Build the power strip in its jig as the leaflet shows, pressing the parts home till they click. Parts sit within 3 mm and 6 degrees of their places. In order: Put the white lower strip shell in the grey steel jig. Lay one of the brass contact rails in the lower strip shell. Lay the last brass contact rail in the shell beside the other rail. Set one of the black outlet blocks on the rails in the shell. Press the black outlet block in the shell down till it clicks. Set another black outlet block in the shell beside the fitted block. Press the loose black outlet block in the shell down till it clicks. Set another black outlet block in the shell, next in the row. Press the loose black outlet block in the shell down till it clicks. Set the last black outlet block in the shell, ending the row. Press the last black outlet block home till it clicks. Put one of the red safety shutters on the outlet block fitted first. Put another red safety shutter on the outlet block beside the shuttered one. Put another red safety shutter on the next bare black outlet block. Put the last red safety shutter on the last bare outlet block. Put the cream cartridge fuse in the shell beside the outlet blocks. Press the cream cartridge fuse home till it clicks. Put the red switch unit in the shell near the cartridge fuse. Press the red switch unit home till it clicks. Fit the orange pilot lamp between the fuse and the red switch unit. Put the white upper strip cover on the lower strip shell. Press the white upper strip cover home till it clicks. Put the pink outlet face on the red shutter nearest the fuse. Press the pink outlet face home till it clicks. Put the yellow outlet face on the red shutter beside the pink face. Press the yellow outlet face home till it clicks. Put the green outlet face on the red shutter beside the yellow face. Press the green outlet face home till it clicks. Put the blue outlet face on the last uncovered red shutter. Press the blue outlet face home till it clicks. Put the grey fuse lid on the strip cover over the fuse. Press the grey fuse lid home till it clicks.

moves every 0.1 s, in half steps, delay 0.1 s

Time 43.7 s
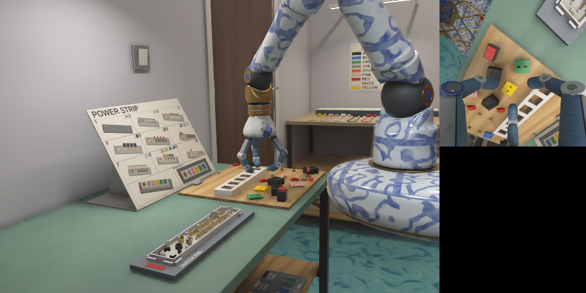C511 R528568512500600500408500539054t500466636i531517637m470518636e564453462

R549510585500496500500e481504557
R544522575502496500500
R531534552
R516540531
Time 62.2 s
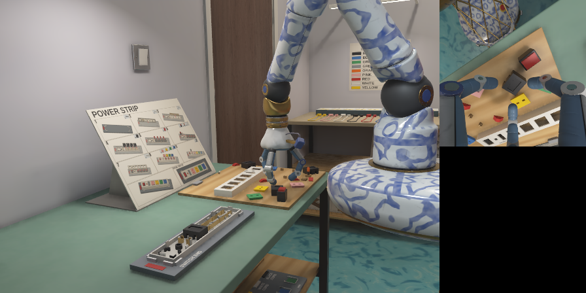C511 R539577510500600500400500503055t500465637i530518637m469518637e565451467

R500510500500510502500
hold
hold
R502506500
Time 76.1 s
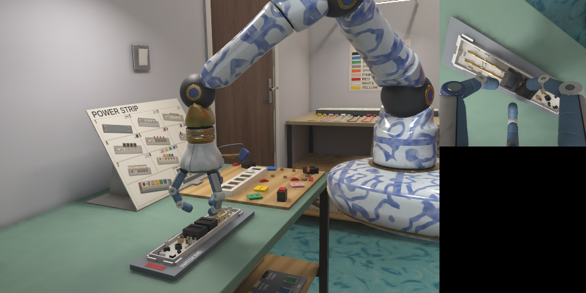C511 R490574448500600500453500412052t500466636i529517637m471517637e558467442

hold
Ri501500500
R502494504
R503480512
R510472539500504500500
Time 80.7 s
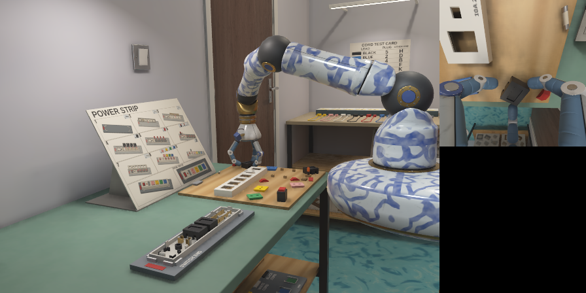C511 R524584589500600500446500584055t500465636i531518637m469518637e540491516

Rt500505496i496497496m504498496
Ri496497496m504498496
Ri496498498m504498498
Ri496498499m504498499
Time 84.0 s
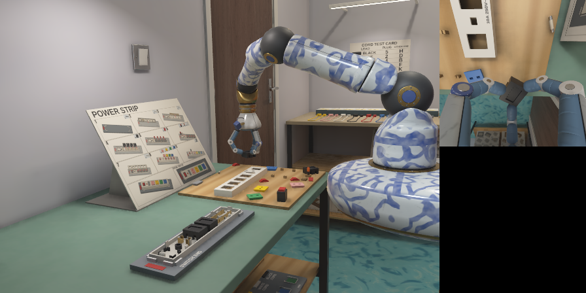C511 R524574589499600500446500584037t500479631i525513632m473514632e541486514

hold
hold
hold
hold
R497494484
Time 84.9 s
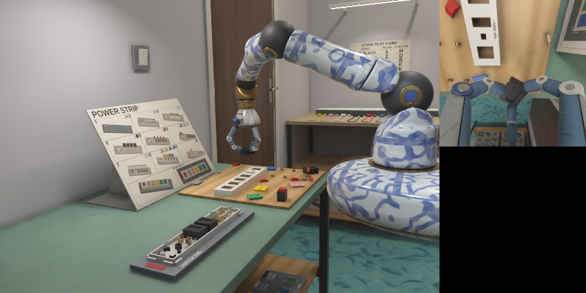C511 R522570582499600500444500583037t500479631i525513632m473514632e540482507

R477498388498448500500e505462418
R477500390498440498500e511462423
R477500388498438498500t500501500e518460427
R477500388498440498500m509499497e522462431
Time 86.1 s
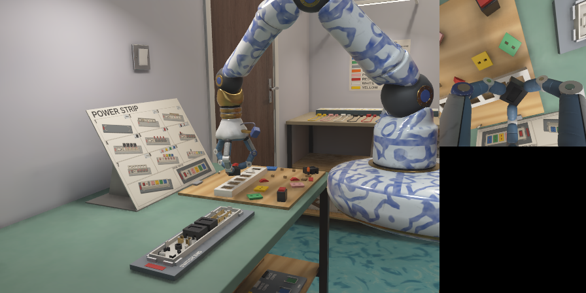C511 R508570512501600500403501474037t500479631i525513632m473514632e553460465

R477500390500440498500m509498496
R476500392500442498500
R477500390498442500500e518500465
R476500392498444500500e514504465
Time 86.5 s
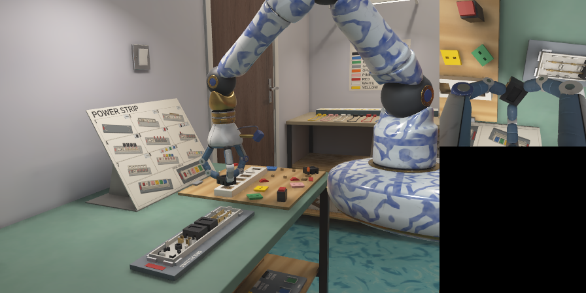C511 R503570489502600501423502436037t500479631i525513632m473514632e558458456

R478502394500450500500e510508467
R480510409500466500500e504512468
R484518427498480500500e496518472
R491528449
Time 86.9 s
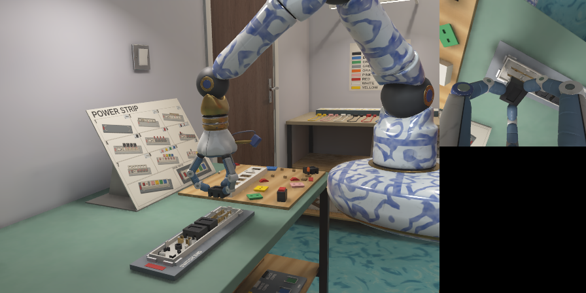C511 R498571467502600502450502413037t500479631i525513632m473514632e560460449

R494530470
R497528488
R498522496
R502514500
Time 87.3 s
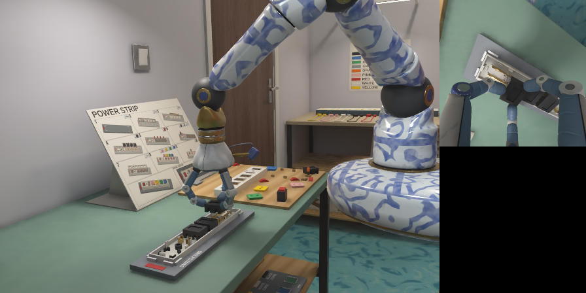C511 R497576459502600501453502412037t500479631i525513632m473514632e558464445

Ri491499496
hold
hold
R498504500502500500500
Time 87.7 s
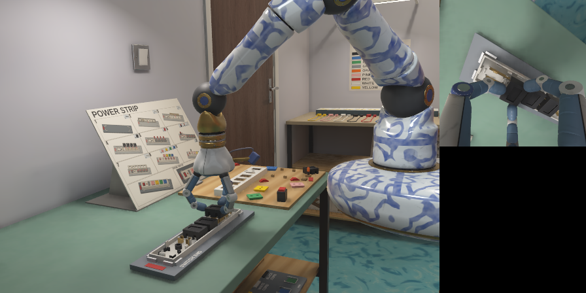C511 R497579459502600501453501412037t500479631i525513632m473514632e557465445

R498508500504502500500
R500510500504502500500
R500510500
R500510500
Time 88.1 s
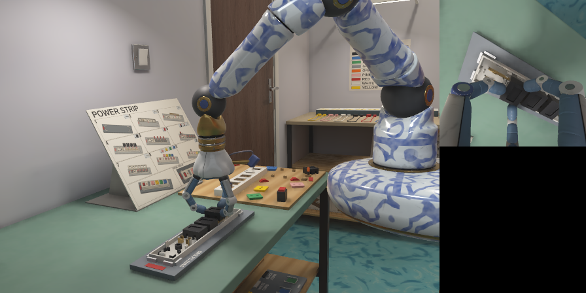C511 R497580459502600503452503412037t500479631i525513632m473514632e557466444

R500508500
R500506500
R500506500
hold
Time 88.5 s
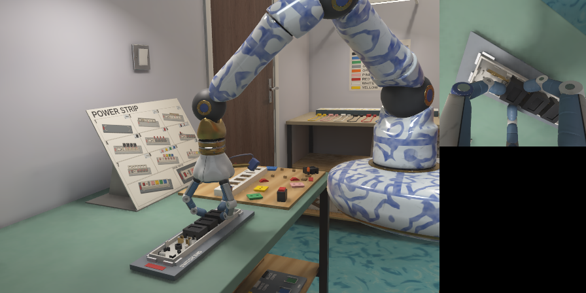C511 R497582459502600503452503412037t500479631i525513632m473514632e556467444

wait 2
Rt500501500i495499498m505499498
Rt500499500i499500500m501500500
Ri501500500m499500500
Rt500498500i502501500m498501501
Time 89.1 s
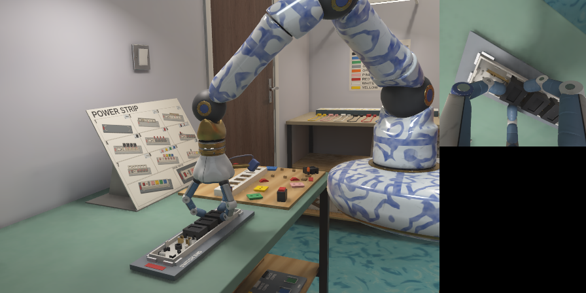C511 R497582459502600503452503412038t500479631i526513632m473514632e556467444

Rt500497500i502501500m498501502
Rt500497500i502502502m498502503
Rt500495500i502502502m498502503
Rt500494501i500501500m500501500
Rt500494501m501500499
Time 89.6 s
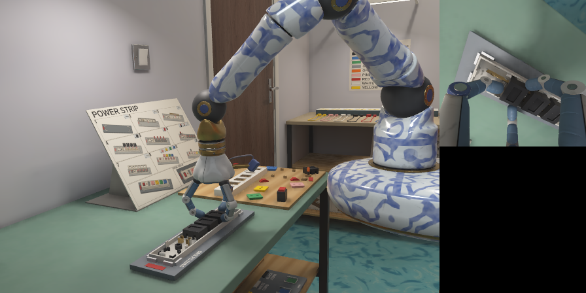C511 R497583459502600503452503412045t500475631i529515634m470516635e556467444

hold
R500494502498500500500t500498501m501500498
R502484502494500502500t500499501i500501500m501500499
R500482500494498504500t500504500i495498500m505498499
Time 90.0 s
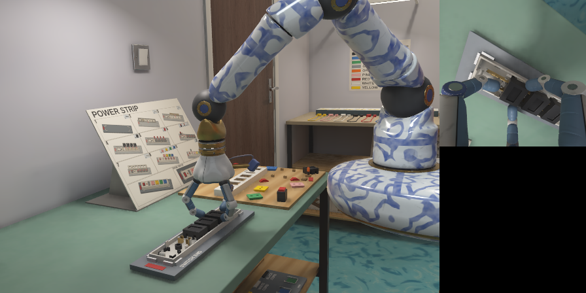C511 R496582459502600503452503412048t500469633i528515633m471516634e556467444

Rt500510500i490495500m509495500
R498498498t500510500i490494500m510495500
R498500496t500506500i495497500m505497500
R496500496t500504499i496498499m505497499
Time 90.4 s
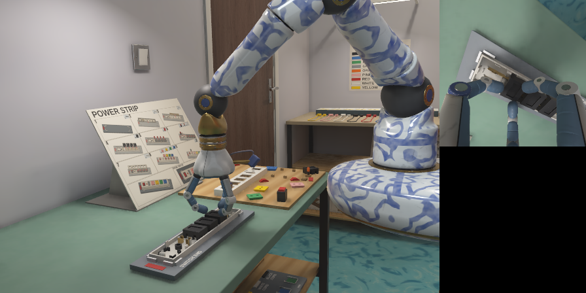C511 R496580459500600500453500412031t500477633i520512633m479512633e557465446

R496500496t500500499m502498499
Rt500501498i495497497m505497497
R498498498t500499500i500499500m501500500
R498502498t500501500i498499499m503499499
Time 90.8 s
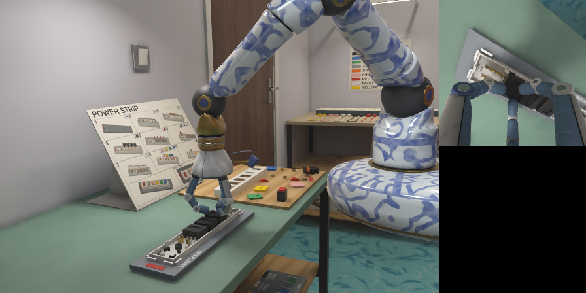C511 R496580458500600500453500412023t500479632i516509632m483509632e557465446

R498508498t500501501i501501501m499500501
R500514500t500501500i499500500m501499500
R500516500t500501501i501501501m499501501
R500522500
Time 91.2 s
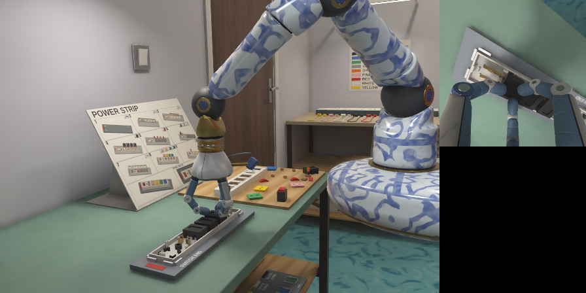C511 R495581458500600500453500412020t500481632i515509631m485509631e556466445

R500526500i502501502m498501502
R500528500t500499502m498500502
Rt500501501i499499501m501498501
R500520498t500503500i496497499m504497499
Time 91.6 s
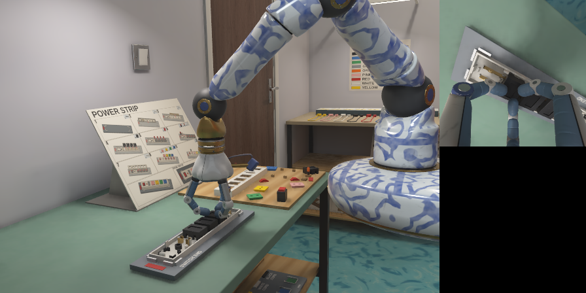C511 R495582458499600500453500412020t500481630i515509630m485509630e556466446

R500506498i494496498m505496498
R502496500t500503500e504498496
R502486500i497498500e508494496
R502476500t500500501i501501501m500500501e510490499
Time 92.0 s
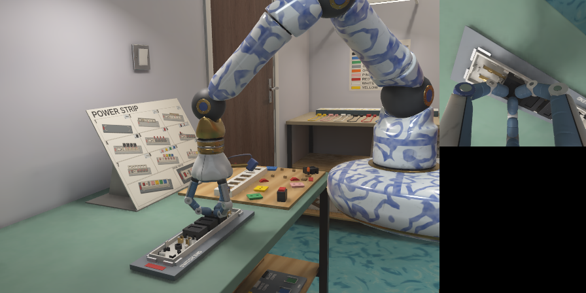C511 R495582458500600500453500412011t500484630i511506628m489506628e556466445

R500468500t500492504i509505505m492505505
R500468500t500484505i518510508m483510508
R500474500t500482505i519511507m481511507
R500484500
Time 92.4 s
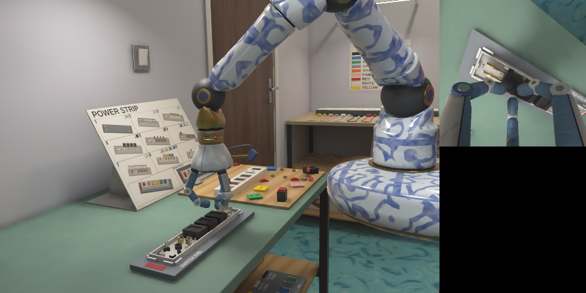C511 R495576458500600500453500412026t500477633i518510633m483510633e559464446

R500492500i506504501
Rt500498501
hold
hold
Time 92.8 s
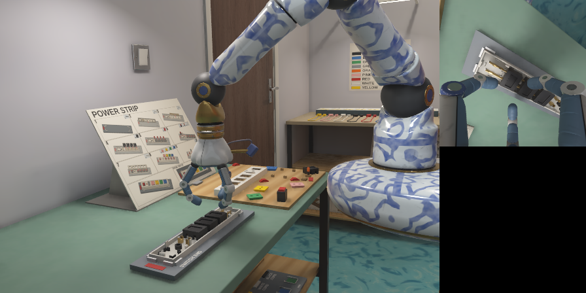C511 R495574458500600500453500412054t500465637i530518637m469517637e560463446

R506486506
R513474519500502500500
R534474542500512500500
R552480567500524500500
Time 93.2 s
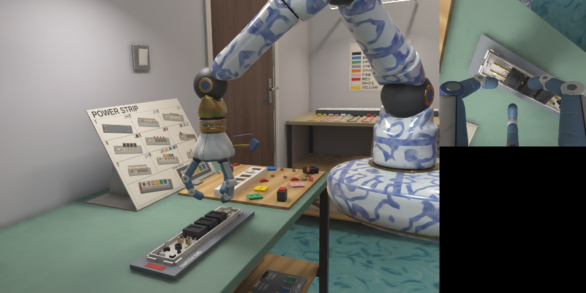C511 R497570460500600500452500412055t500464637i530518637m469518637e561460447

R561488582500540500500e527468524
R565496586500554498500e521476517
R567500586500562498500e517480519
R567500588502566498500
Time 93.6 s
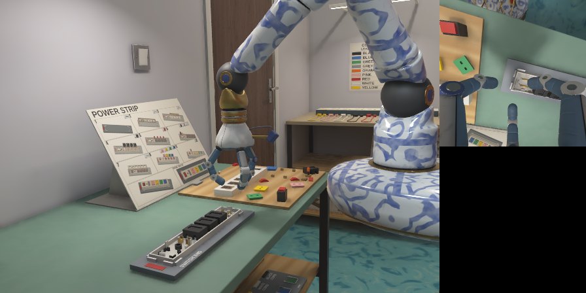C511 R510568478500600499427499432055t500464637i530518637m469518637e567454452

R567500588502566498500
R567500588502566498500
R565500588500566498500e503492522
R565500586500564498500e497496522
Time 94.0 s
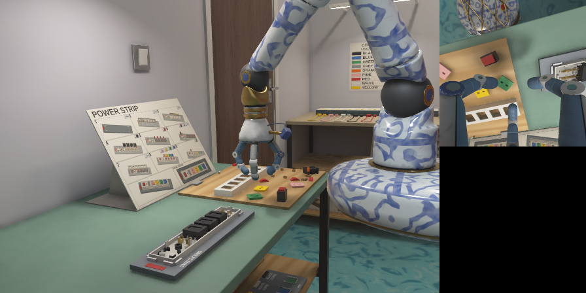C511 R525568496500600500403499475055t500464637i530518637m469518637e570449458

R565500586502564498500e493496524
R567500588502564498500e488498527
R567500586500564500500e482504529
R567500588500566500500e478508533
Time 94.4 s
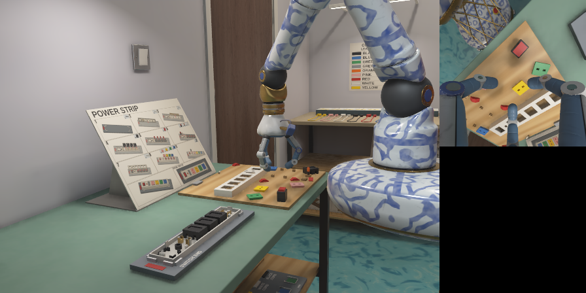C511 R539568515500600499402500522055t500464637i530518637m469518637e569448465

R565500588502564498500e474510538
R565500586502564498500e469514542
R567500586502564498500
R567500588502564498500
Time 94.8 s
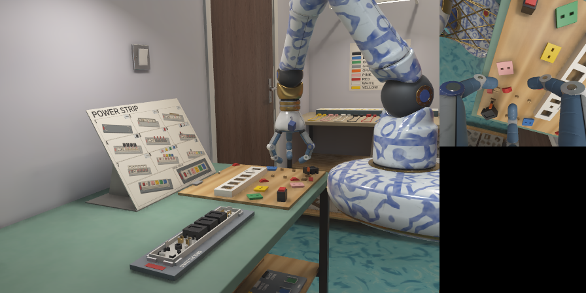C511 R553568533499600499423500564055t500464637i530518637m469518637e563450473

R565500588500564498500
R565502586500562498500e466530568
R559512580502548500500e470534570
R552522567502530500500
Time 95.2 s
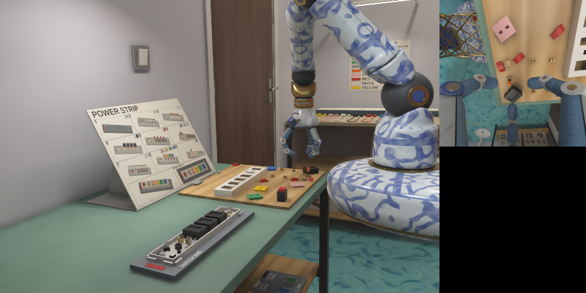C511 R567569552500600499460501592055t500464637i530518637m469518637e557455487

R537534548502516500500
R520540527
R509536513
R504526504
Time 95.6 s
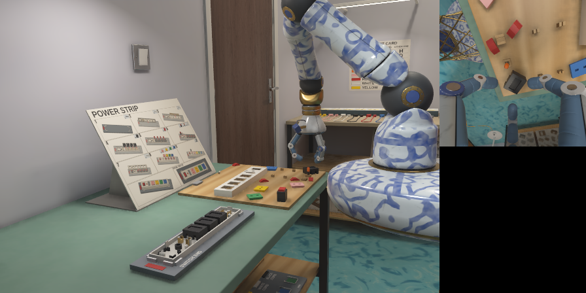C511 R573576561500600499470500595055t500464637i530518637m469518637e553462501

R502514500
hold
hold
hold
hold
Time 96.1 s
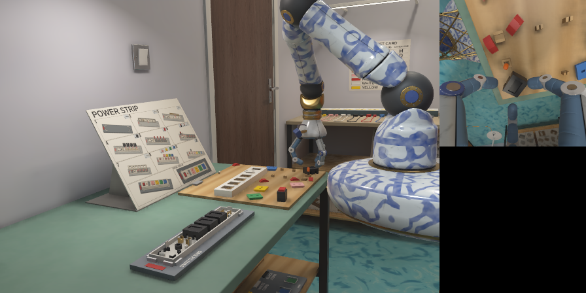C511 R574579561500600500469500595055t500464637i530518637m469518637e553463504

R498508500
R498514500
R498518500
R500518500
R500516500
